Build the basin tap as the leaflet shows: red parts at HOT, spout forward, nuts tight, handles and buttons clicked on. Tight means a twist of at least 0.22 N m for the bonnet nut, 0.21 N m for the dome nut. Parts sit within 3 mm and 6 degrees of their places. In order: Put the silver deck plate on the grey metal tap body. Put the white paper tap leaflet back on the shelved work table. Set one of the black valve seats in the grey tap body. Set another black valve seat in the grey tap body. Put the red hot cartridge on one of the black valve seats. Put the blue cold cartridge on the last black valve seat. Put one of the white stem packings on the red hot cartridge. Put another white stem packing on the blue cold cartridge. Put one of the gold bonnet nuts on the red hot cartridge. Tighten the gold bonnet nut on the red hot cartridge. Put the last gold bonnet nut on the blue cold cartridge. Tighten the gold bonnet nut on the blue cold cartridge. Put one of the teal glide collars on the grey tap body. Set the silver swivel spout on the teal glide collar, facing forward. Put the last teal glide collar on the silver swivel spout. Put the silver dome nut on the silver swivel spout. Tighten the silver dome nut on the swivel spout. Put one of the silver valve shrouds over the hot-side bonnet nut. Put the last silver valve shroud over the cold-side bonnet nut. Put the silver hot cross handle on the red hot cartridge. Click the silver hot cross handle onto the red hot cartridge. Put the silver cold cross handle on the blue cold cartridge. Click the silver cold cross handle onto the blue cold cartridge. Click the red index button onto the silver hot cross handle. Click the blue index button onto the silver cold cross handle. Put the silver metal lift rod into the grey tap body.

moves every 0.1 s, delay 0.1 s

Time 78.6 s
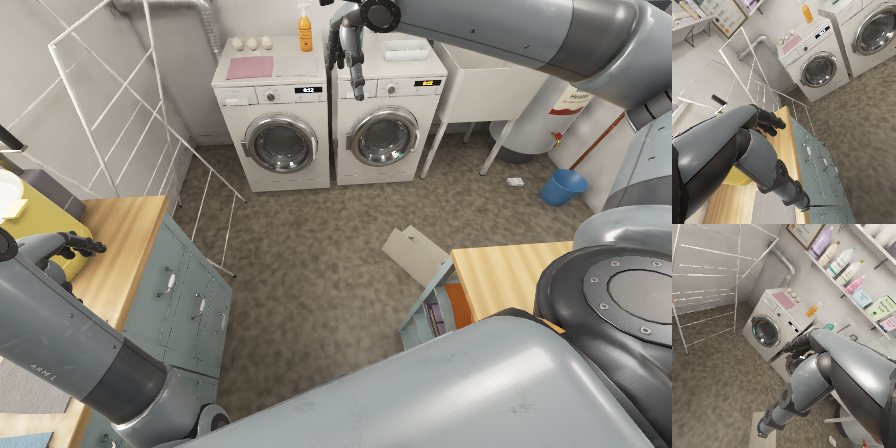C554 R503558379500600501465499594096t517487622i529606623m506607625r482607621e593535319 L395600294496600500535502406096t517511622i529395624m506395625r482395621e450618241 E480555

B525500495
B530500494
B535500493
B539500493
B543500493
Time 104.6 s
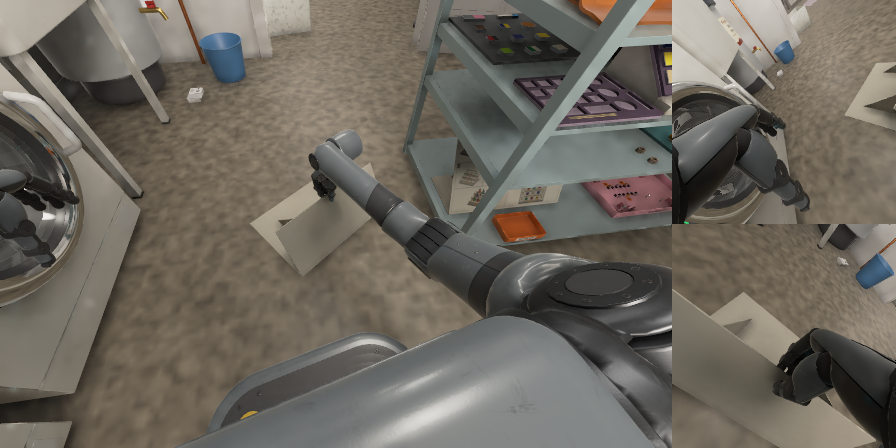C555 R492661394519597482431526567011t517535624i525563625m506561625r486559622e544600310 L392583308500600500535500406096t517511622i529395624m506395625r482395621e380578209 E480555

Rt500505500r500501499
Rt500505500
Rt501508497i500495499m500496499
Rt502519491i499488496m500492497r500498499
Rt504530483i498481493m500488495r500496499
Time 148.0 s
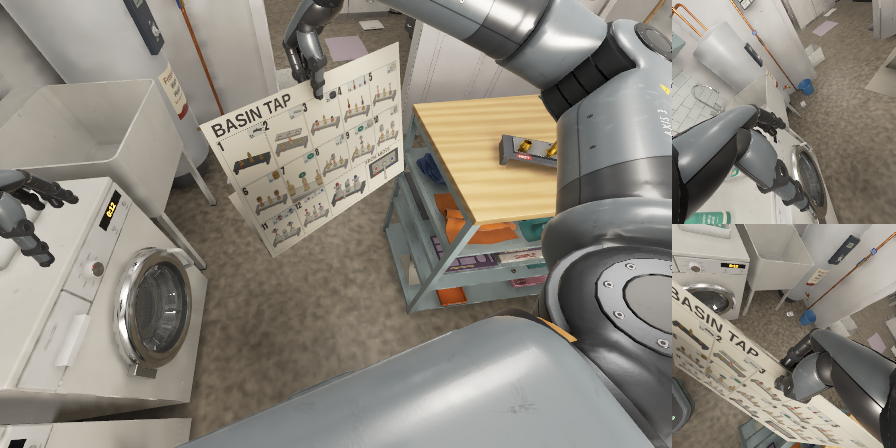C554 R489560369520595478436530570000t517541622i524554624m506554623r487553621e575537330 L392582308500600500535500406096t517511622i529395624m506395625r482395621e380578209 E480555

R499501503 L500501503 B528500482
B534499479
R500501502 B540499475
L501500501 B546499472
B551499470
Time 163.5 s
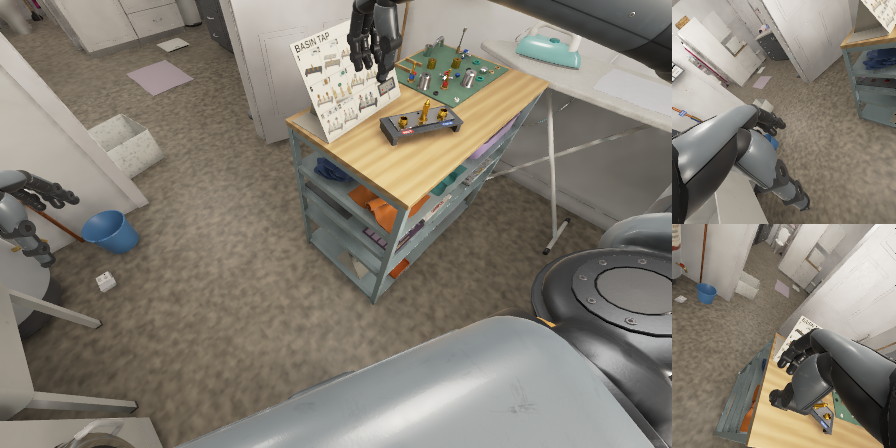C554 R513550368501600500447500585034t517521623i526572625m506572625r485572621e603530307 L392583308500600500535500406096t517511622i529395624m506395625r482395621e380578209 E480555

R487533505501494497500e490532517
R486538504501494497500e490540516
R486542502501494498500e488548513
R488544500501495500500e490556506
R493545498501497502500e490561498
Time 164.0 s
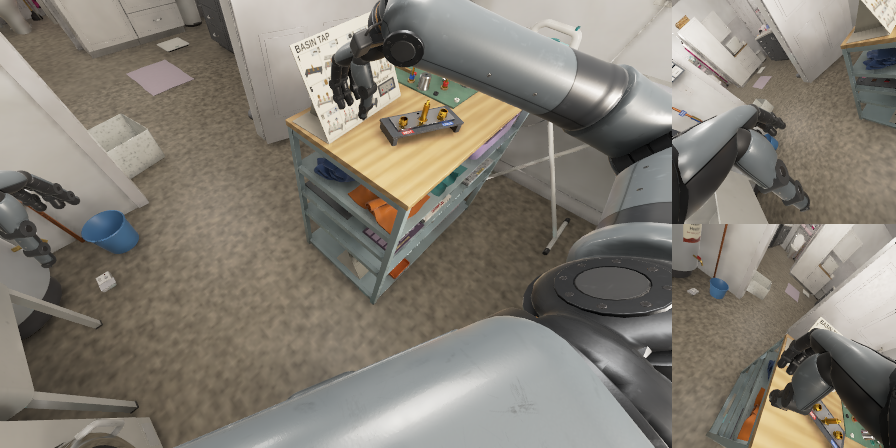C555 R506570370506600502439502579034t517521623i526572625m506572625r485572621e598549314 L392583308500600500535500406096t517511622i529395624m506395625r482395621e380578209 E480555

R498545498501500502500e490563490
R503543498500502502500e489561483
R509540497499505502500e490556477
R513537496499506502500e492549472
R515532496499507502500e493540472
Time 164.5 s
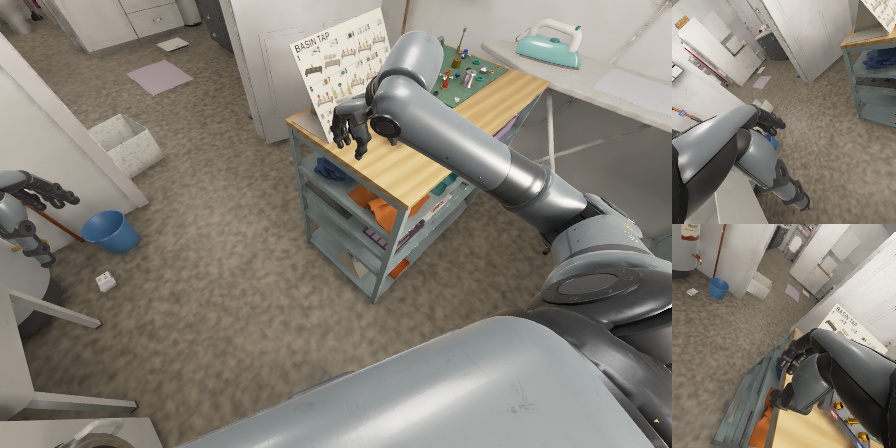C555 R508593368501600502442499581034t517521623i526572625m506572625r485572621e593581308 L392583308500600500535500406096t517511622i529395624m506395625r482395621e380578209 E480555

R515526496499507501500e493531475
R512519496499505500500e494522481
R508511498499503499500e497512489
hold
hold
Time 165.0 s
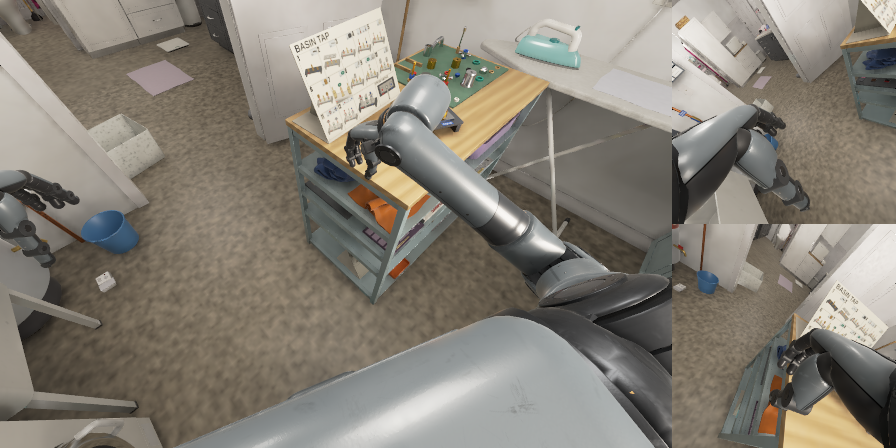C555 R514604367500600500449500586034t517521623i526572625m506572625r485572621e590597296 L392583308500600500535500406096t517511622i529395624m506395625r482395621e380578209 E480555

hold
hold
R500498499 L500498500
R500492499e500493499 L500492500e500492500
R500483500e500484499 L500483500e500483500
R500477500e500478500 L500477500e500478500
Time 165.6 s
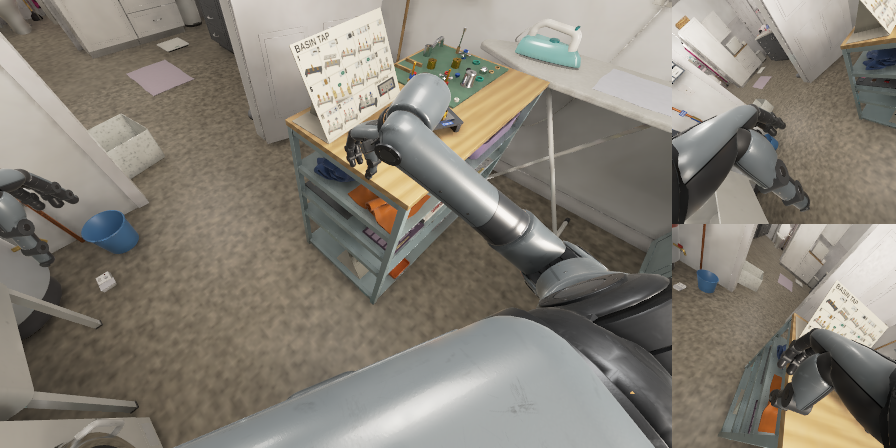C555 R514603367500600500449501586034t517521623i526572625m506572625r485572621e590597296 L392582308500600500535500406096t517511622i529395624m506395625r482395621e380578209 E480555

R500475500e500477501 L500475499e499477501
R500476500e500478500 L500476499e499478501
R500481500e501479498 L500481500e500479499
R500489500e501485497 L501489500e501485498
hold
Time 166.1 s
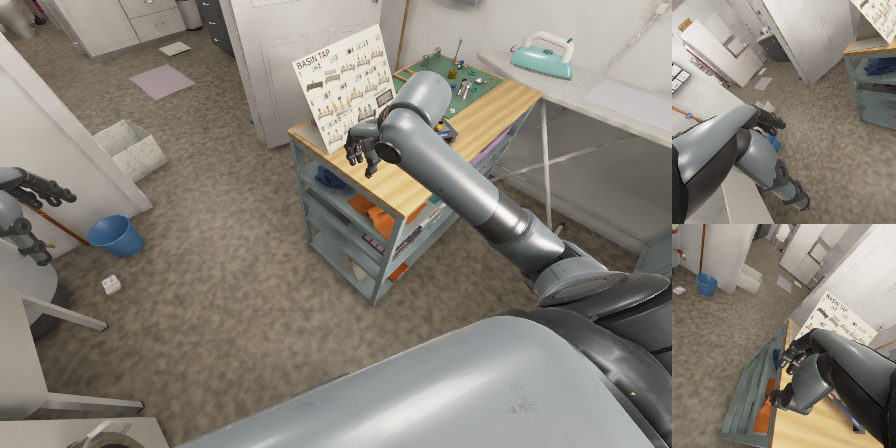C555 R514603367500600500449500586034t517521623i526572625m506572625r485572621e589596297 L392582308500600500535500406096t517511622i529395624m506395625r482395621e380577209 E480555

hold
hold
hold
hold
B500500498
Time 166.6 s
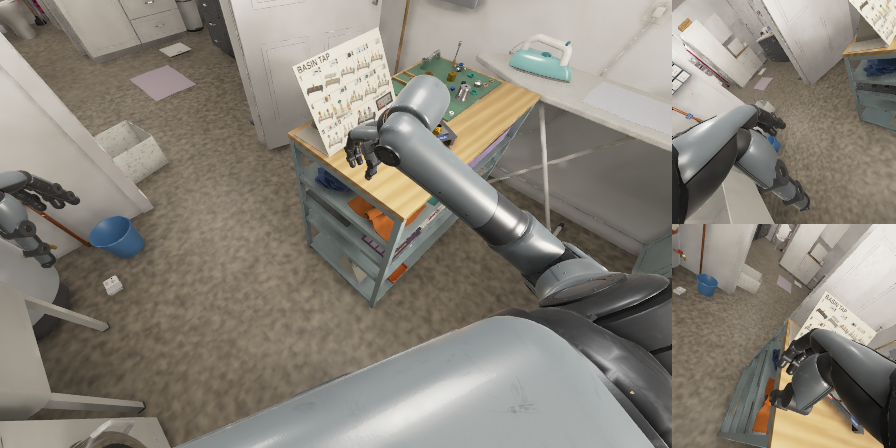C555 R514604367500600500449501586034t517521623i526572625m506572625r485572621e590597296 L392583308500600500535500406096t517511622i529395624m506395625r482395621e380578209 E480555

B500500492
B500500484
L500500501 B500500474
R502500500 B500500466
B500500458
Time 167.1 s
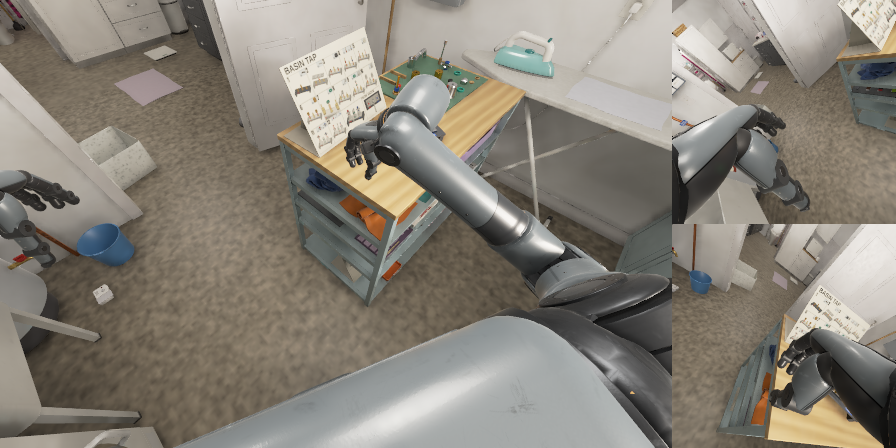C554 R514604367500600500449501586034t517521623i526572625m506572625r485572621e589597297 L392583308500600500535500406096t517511622i529395624m506395625r482395621e381578207 E480555

L502499501 B500500452
R501500500 B500500445
B500500440
B500500434
B500500429
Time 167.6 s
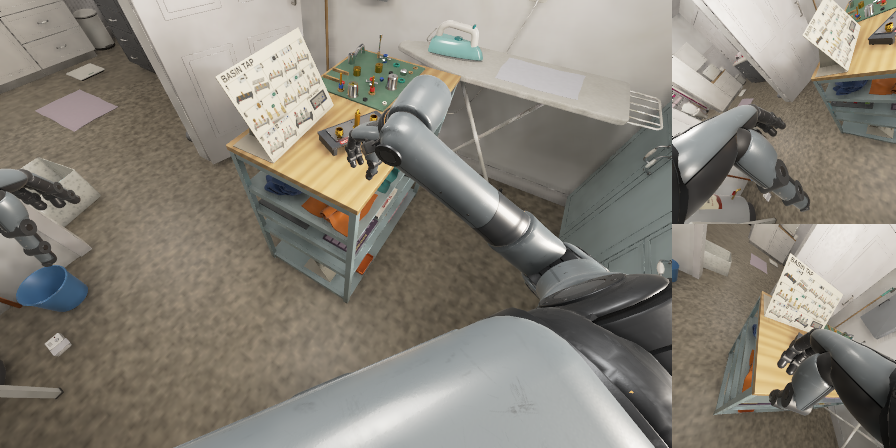C555 R514604367500600500449501586034t517521623i526572625m506572625r485572621e588597298 L392583309500600500535500406096t517511622i529395624m506395625r482395621e380578206 E480555

R501499500 L501500500 B500500424
B500500421
B500500419
B500500417
R500500499501501500500 B500500415
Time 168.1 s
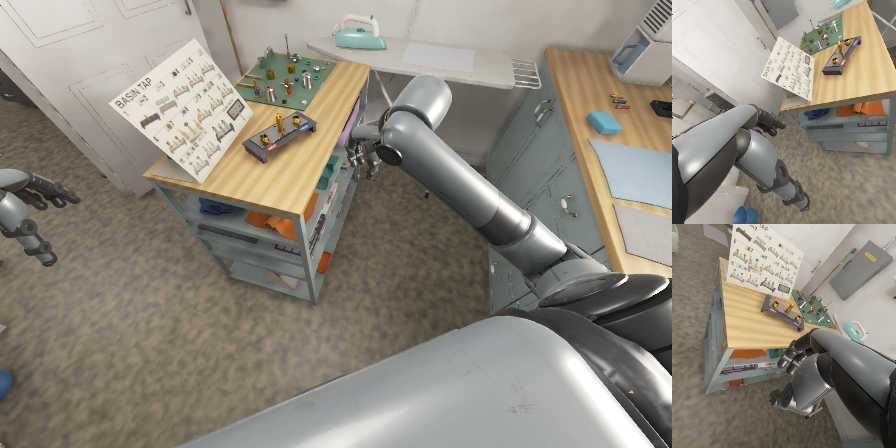C555 R515604367500600500449501586034t517521623i526572625m506572625r485572621e587597299 L392583309500600500535500406096t517511622i529395624m506395625r482395621e380578205 E480555

B500500416
B500500418
B500500420
B500500422
B500500426
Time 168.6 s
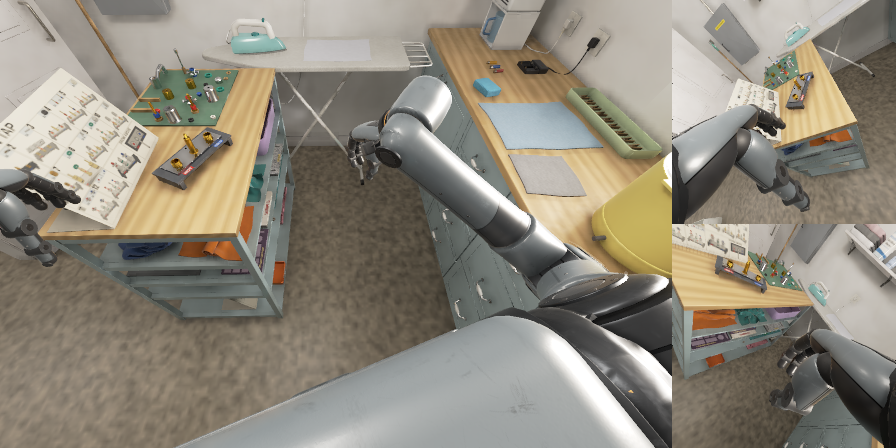C555 R515604367500600500450500587034t517521623i526572625m506572625r485572621e588597298 L392583309500600500535500406096t517511622i529395624m506395625r482395621e380578205 E480555

B500500430
B500500436
B500500442
B500500449
L499500499 B500500456
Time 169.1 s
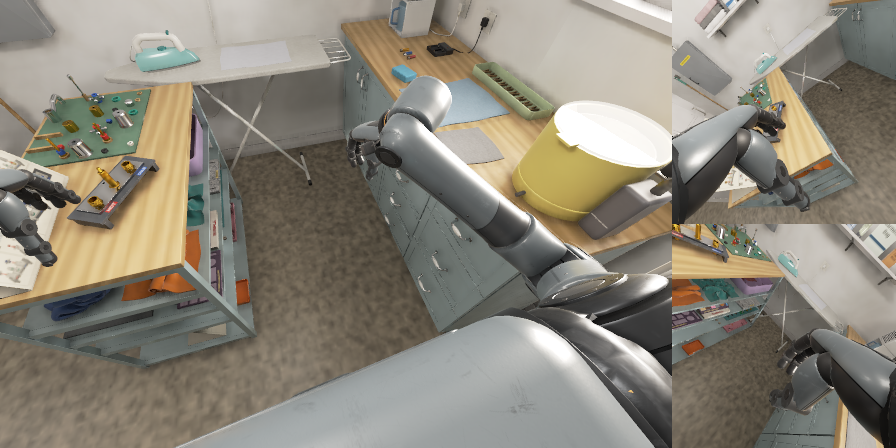C555 R515604367500600500450500587034t517521623i526572625m506572625r485572621e588597297 L392583309500600500535500406096t517511622i529395624m506395625r482395621e380578207 E480555

R499500500 B500500463
B500500471
B500500479
R499499500500499500500 L499500499 B500500487
R498499500
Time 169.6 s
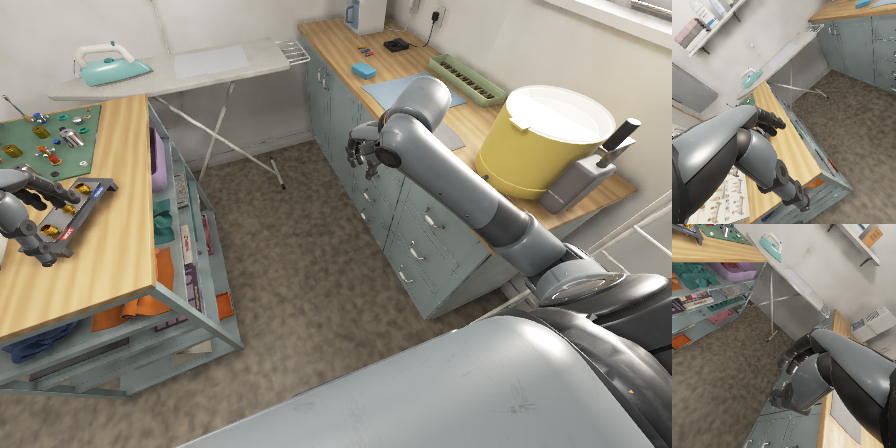C555 R514604367500600500450500587034t517521623i526572625m506572625r485572621e590597296 L392583309500600500535500406096t517511622i529395624m506395625r482395621e380578209 E480555

B502500500
B506500501
B510500501
B514500500
B517500500
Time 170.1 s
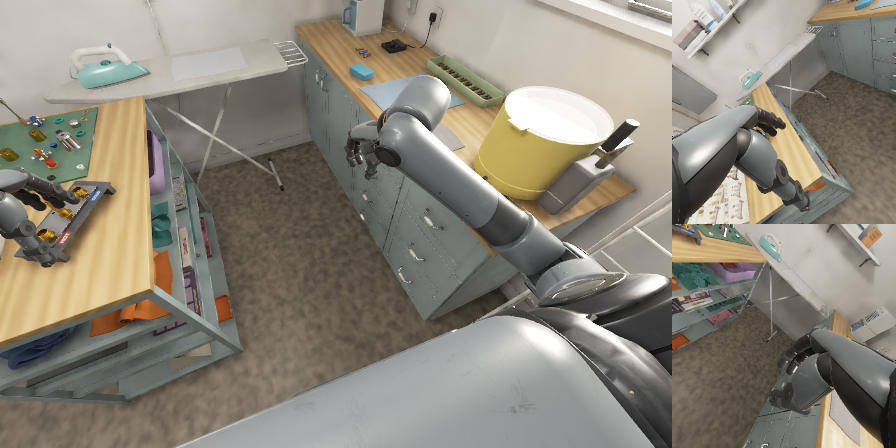C554 R514604367500600501449500586034t517521623i526572625m506572625r485572621e590597296 L392583309500600500535500406096t517511622i529395624m506395625r482395621e380578209 E480555

B521500500
B525500500
B530500500
B533500500
B536500500
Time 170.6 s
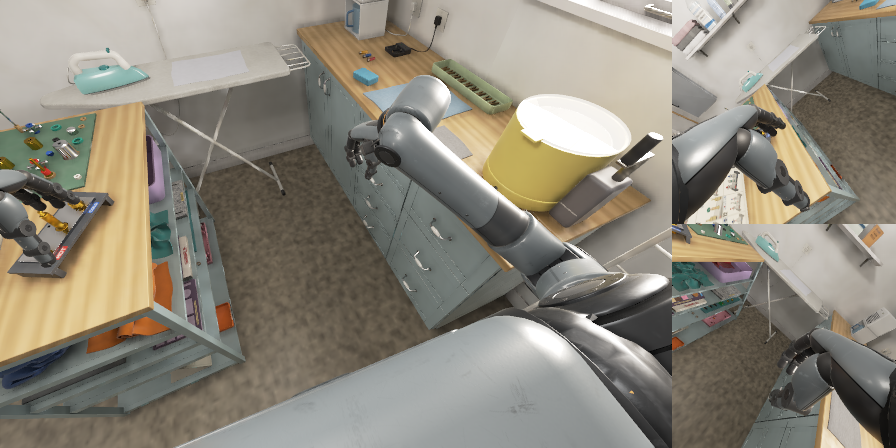C554 R514604367500600501449500586034t517521623i526572625m506572625r485572621e590597295 L392583309500600500535500406096t517511622i529395624m506395625r482395621e381578208 E480555

R500501501 B539500500
B543500501
B546500501
B549500500
B552500500
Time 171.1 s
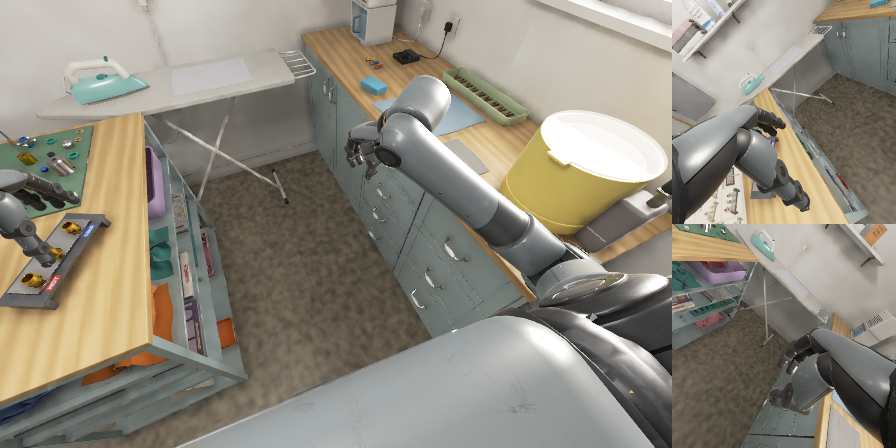C554 R514604367500600501449500586034t517521623i526572625m506572625r485572621e591597294 L392583309500600500535500406096t517511622i529395624m506395625r482395621e381578207 E480555

B555500500
B558500500
B560500500
B562500500
B565500500
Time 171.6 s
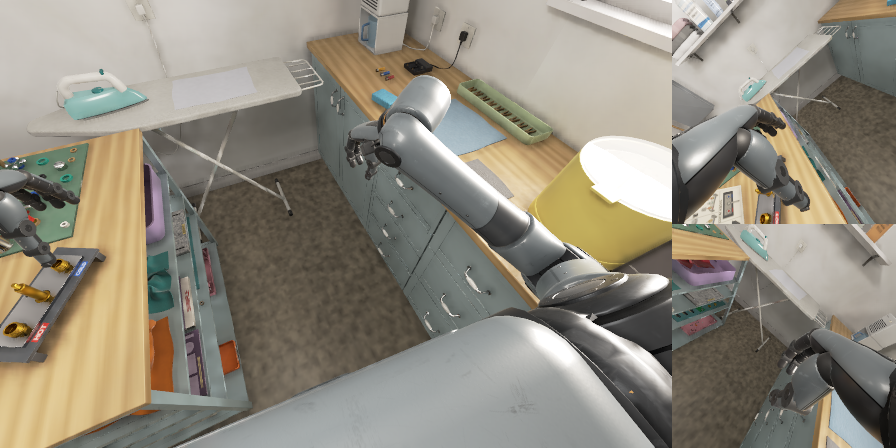C555 R514604367500600500449500586034t517521623i526572625m506572625r485572621e591597293 L392583308500600500535500406096t517511622i529395624m506395625r482395621e381578206 E480555

B567500500
B568500500
B571500500
B572500500
B572500500
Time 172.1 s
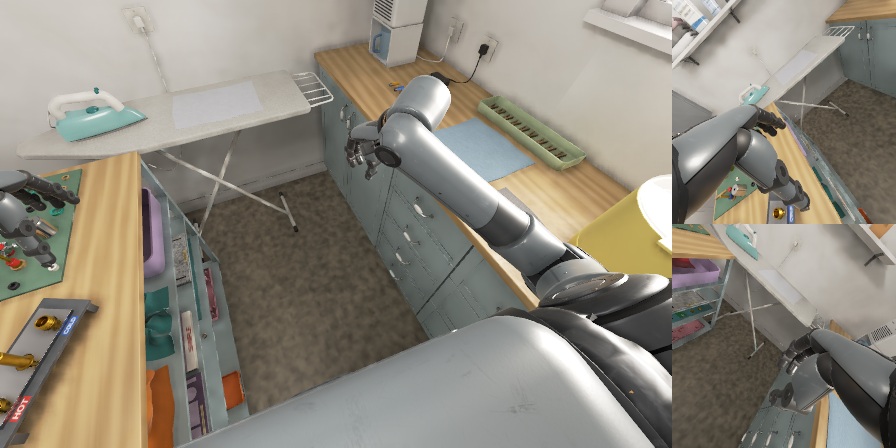C554 R514604367500600500449500586034t517521623i526572625m506572625r485572621e591597292 L392583308500600500535500406096t517511622i529395624m506395625r482395621e381578205 E480555

B574500500
B576500501
B575500501
B576500500
B577500500
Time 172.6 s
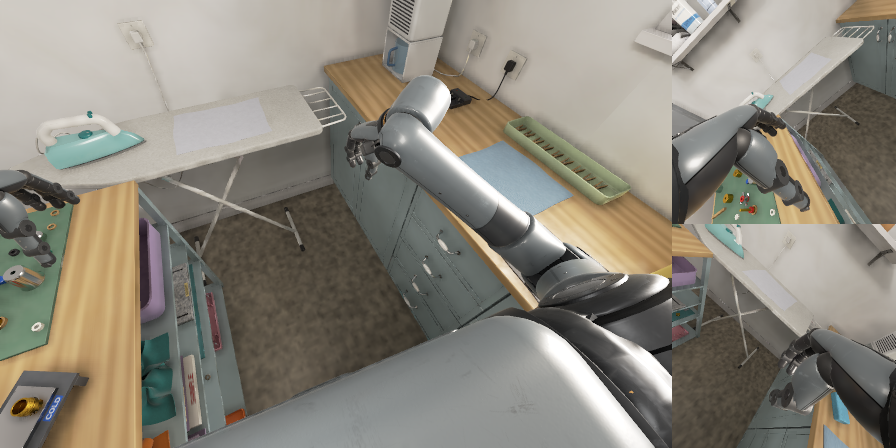C554 R514604367500600500449500586034t517521623i526572625m506572625r485572621e591597292 L392583308500600500535500406096t517511622i529395624m506395625r482395621e382578205 E480555

L500500500 B576500500
B576500500
B577500500
B576500500
B574500500
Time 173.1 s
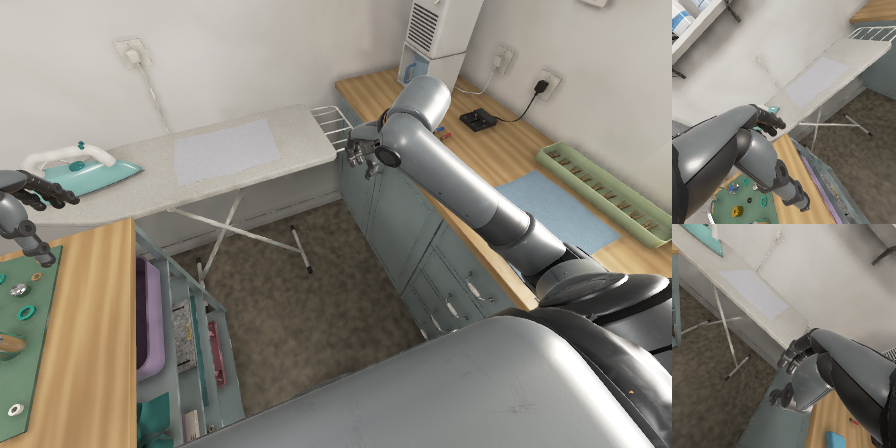C554 R514604367500600500449500586034t517521623i526572625m506572625r485572621e591597292 L392583308500600500535500406096t517511622i529395624m506395625r482395621e381578205 E480555

B573500500
B572500500
B571500500
B571500500
B568500501
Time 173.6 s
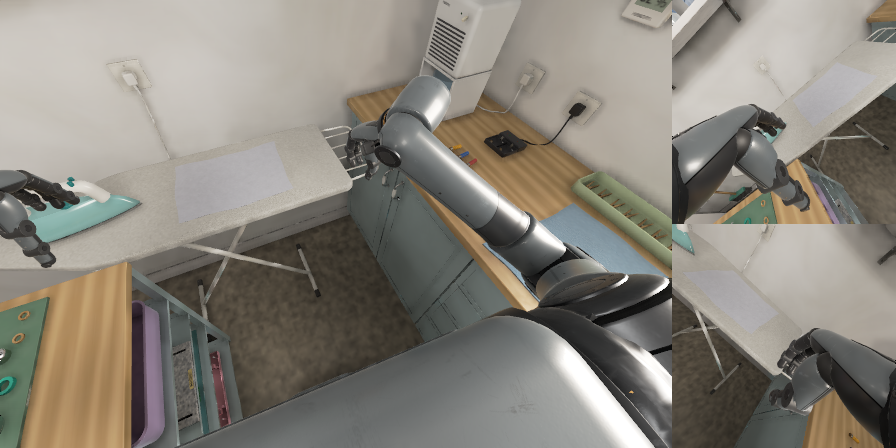C554 R514604367500600500449500586034t517521623i526572625m506572625r485572621e591597293 L392583308500600500535500406096t517511622i529395624m506395625r482395621e381578206 E480555

B566500501
B564500500
B562500500
B559500500
B557500500
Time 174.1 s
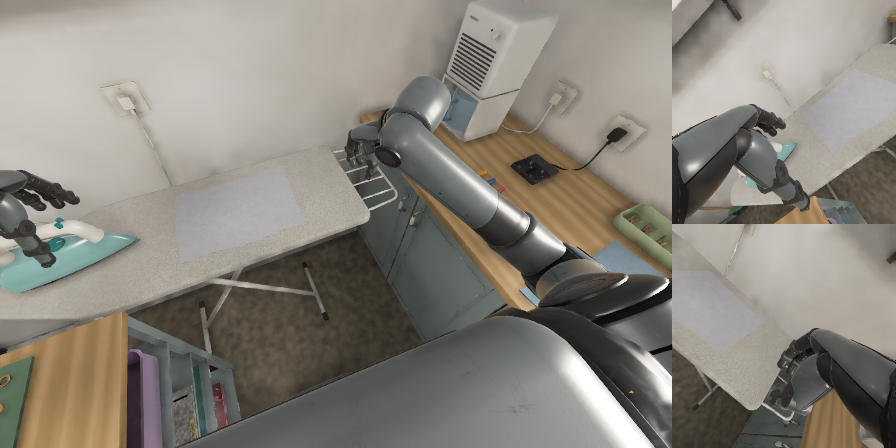C555 R514604367500600500449500586034t517521623i526572625m506572625r485572621e591597293 L392583308500600500535500406096t517511622i529395624m506395625r482395621e381578206 E480555

B554500500
B551500500
B548500500
B545500500
B542500500
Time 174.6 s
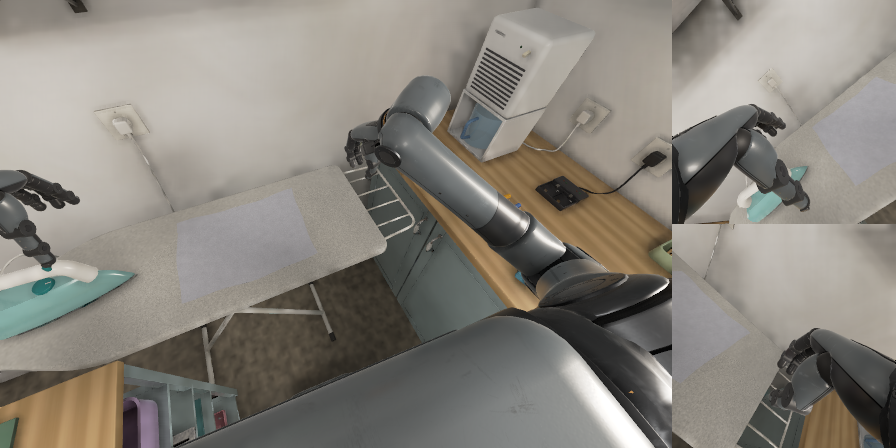C555 R514604367500600500449500586034t517521623i526572625m506572625r485572621e591597293 L392583308500600500535500406096t517511622i529395624m506395625r482395621e381578206 E480555

B538500500
B535500500
B532500500
B528500500
B524500500
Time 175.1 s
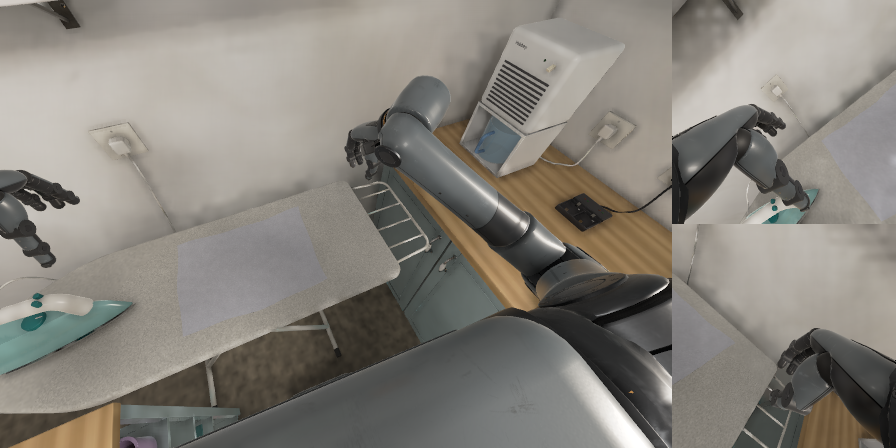C555 R514604367500600500449500586034t517521623i526572625m506572625r485572621e590597294 L392583308500600500535500406096t517511622i529395624m506395625r482395621e381578207 E480555

B520500500
B517500500
B513500500
B508500500
B505500500
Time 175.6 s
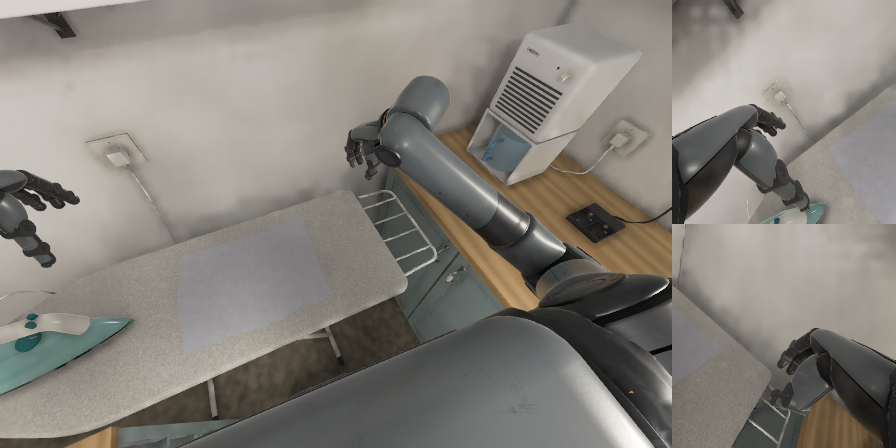C555 R514604367500600500449500586034t517521623i526572625m506572625r485572621e590597295 L392583308500600500535500406096t517511622i529395624m506395625r482395621e380578208 E480555

B502500502
B500500510
B499500522
R499500500 L499500499 B500500536
R497500500 B500500547
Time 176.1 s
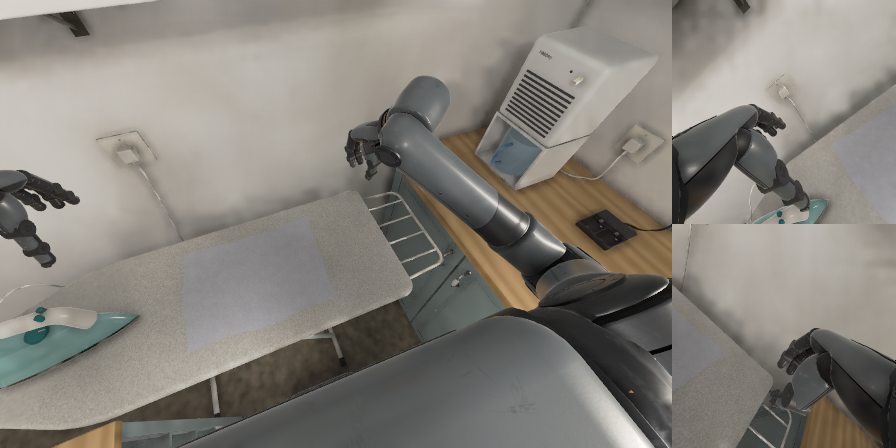C555 R514604367500600500449500586034t517521623i526572625m506572625r485572621e590597295 L392583308500600500535500406096t517511622i529395624m506395625r482395621e379578210 E480555

L498500499 B500500557
B500500564
L500500498 B500500570
R500499499 B500500575
B500500578
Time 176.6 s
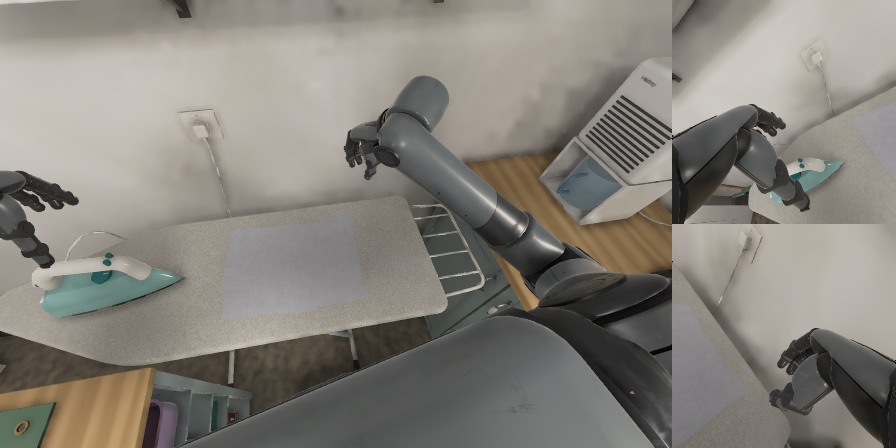C555 R514604367500600500449500586034t517521623i526572625m506572625r485572621e591597294 L392583308500600500535500406096t517511622i529395624m506395625r482395621e380578212 E480555

L499500500 B500500579
L499500500 B500500577
B500500573
B500500567
B500500560
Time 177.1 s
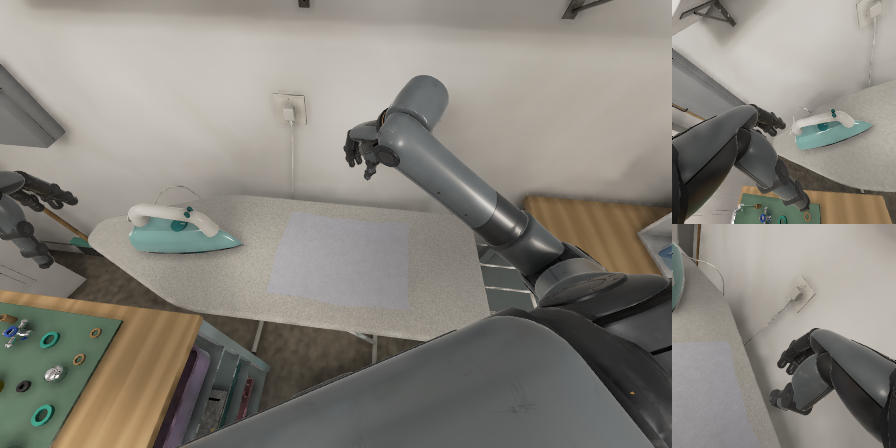C555 R514604367500600500449500586034t517521623i526572625m506572625r485572621e591597294 L392583308500600500535500406096t517511622i529395624m506395625r482395621e380578211 E480555

B500500552
B500500541
R501500500 L501500501 B500500529
B500500517
R503500500 L502499501
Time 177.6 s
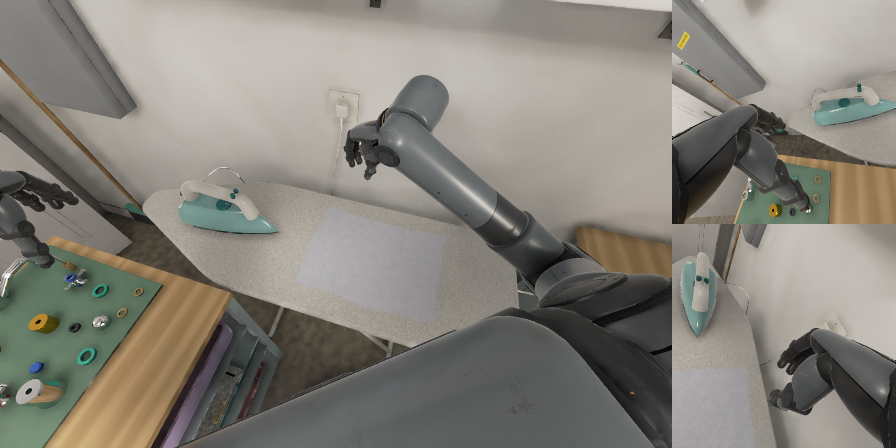C554 R514604367500600500449500586034t517521623i526572625m506572625r485572621e590597296 L392583308500600500535500406096t517511622i529395624m506395625r482395621e381578209 E480555

L502499501
hold
R500500500
hold
hold
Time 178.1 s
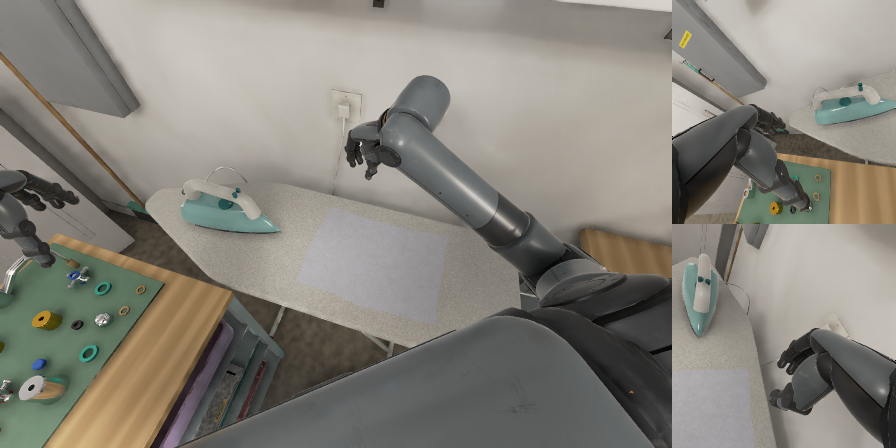C555 R514604367500600500449500586034t517521623i526572625m506572625r485572621e590597296 L392583308500600500535500406096t517511622i529395624m506395625r482395621e380578209 E480555

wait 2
E503500
E517498
E541495
E571491
E600487
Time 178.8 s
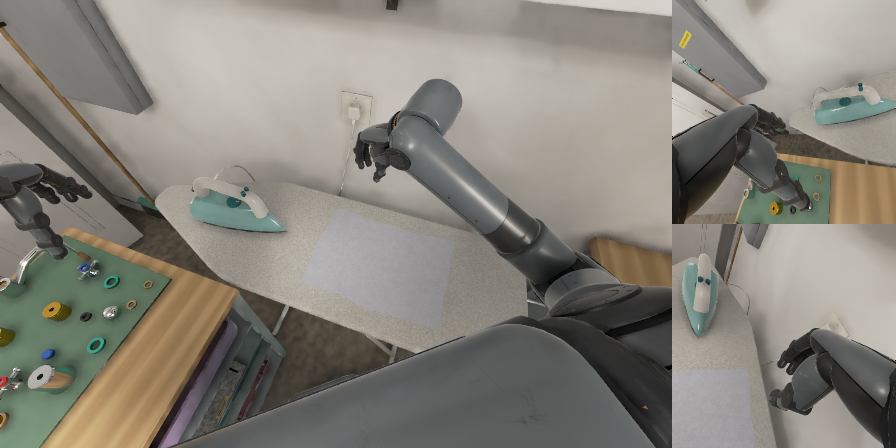C554 R522604366500600500455500589034t517521623i526572625m506572625r485572621e593597290 L397583315500600500529500404096t517511622i529395624m506395625r482395621e379578216 E484554

E625484
E645481
E658480
E664479
E661479
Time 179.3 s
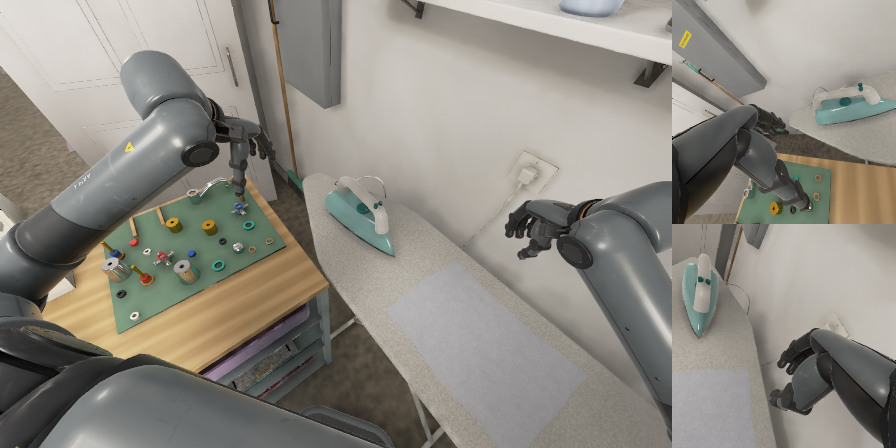C549 R599605322500600500520500598034t517521623i526572625m506572625r485572621e608598219 L469584360500600500464500407096t517511622i529395624m506395625r482395621e394579294 E522550

E651480
E633483
E610486
E581490
E549494
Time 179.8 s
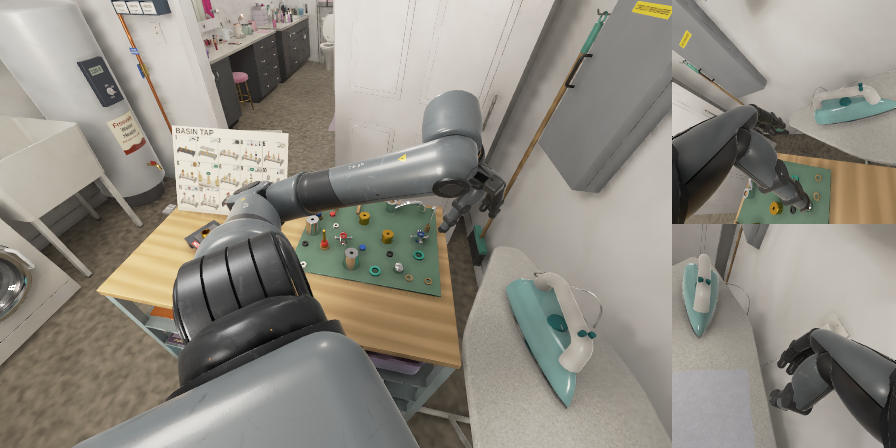C543 R633607223500600500584500555034t517521623i526572625m506572625r485572621e566600144 L569586342500600500408500460096t517511622i529395624m506395625r482395621e469581349 E567544

hold
hold
hold
hold
hold
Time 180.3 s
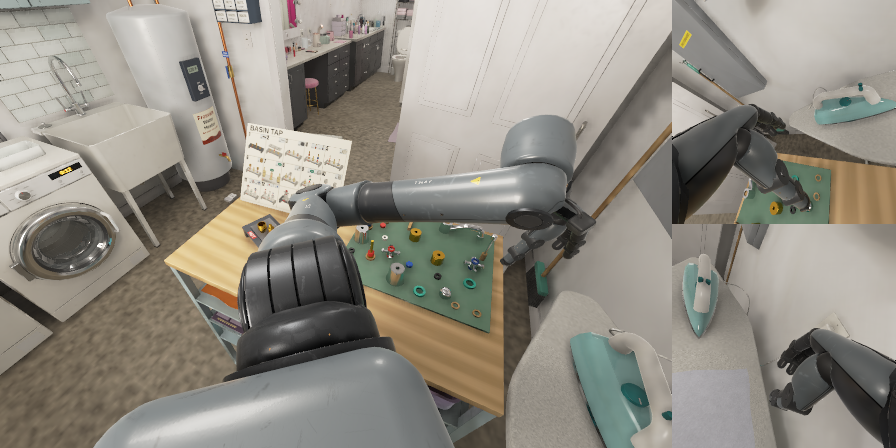C542 R630608200500600500592500540034t517521623i526572625m506572625r485572621e551601134 L587587329500600500403500476096t517511622i529395624m506395625r482395621e489582353 E577543

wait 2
Lm500505500r500501500
Lt500501500m500525496r502518501
Lt500502500m500551478r504546489
Lm500552459r505561461
Lm500535455r503544450
Lr501520460
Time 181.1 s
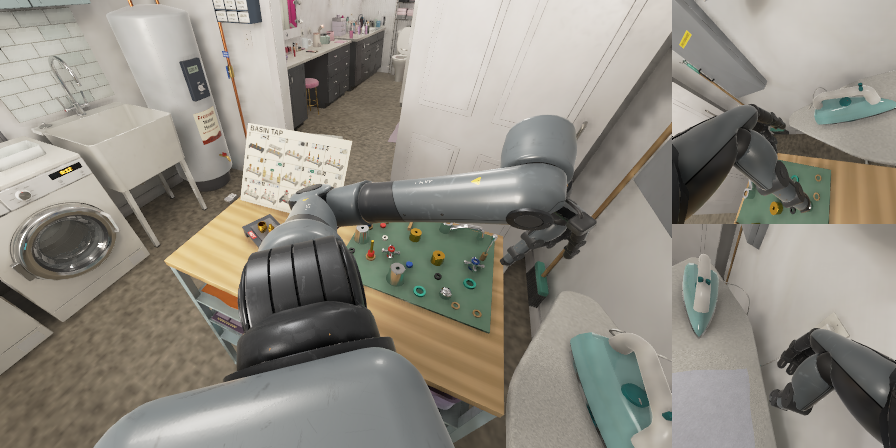C542 R630608200500600500592500540034t517521623i526572625m506572625r485572621e551601134 L587587329500600500403500476073t517512622i529395624m506449596r487451599e489582353 E577543

hold
Lr500501493
Lr500500495
hold
hold
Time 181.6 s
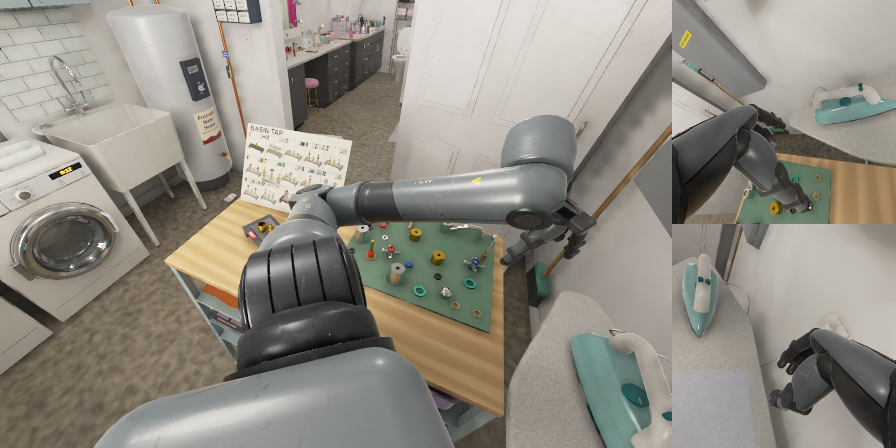C542 R630608200500600500592500540034t517521623i526572625m506572625r485572621e551601134 L587587329500600500403500476070t517512622i529395624m506456575r487460568e489582353 E577543

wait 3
L500500501t500498501i500501501
L498502505500498500500t500487502i499510501
L497506512500495500500t500483499i498516500
L494511524500491500500t500485497i499511500
L491516535500487500500t500489491i499509494
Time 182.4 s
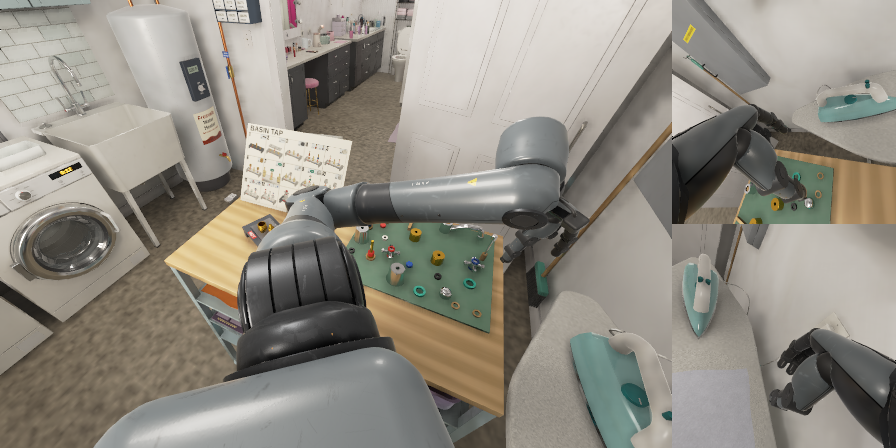C542 R630608201500600500592500540034t517521623i526572625m506572625r485572621e551601134 L586588333500600500404500472050t517499623i528408625m506456575r487460566e488582352 E577543

L488520544500483500500t500489486i499510488
L487522549500481500500t500488488i499512485
L486524551501480500500t500489492i499510489
L484525551501480500500t500491497i499510495
L481526550501480501500t501498499i500503498m500500499
